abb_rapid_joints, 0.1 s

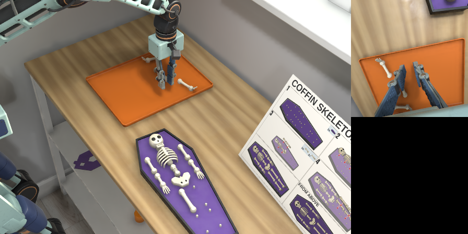R joints 26 57 29 79 -30 52 -81, 615 -86 882, 0 1 -100, -100 -3 0, 24. Torso joints 411. Base. Camera -65 -1081 1930, 41 57 -71, 81 -58 1
MoveAbsJ [25.9,57.3,28.7,78.5,-30.4,52.2,-81.5], vmax, fine, tool0;
g_MoveTo 23.7;
Set_torso [410.8];
Set_base [0.0,0.0,0.0];

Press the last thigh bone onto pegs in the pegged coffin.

MoveAbsJ [19.4,60.5,28.8,72.1,-30.2,55.1,-79.2], vmax, fine, tool0;
Set_base [-0.1,0.0,0.0];
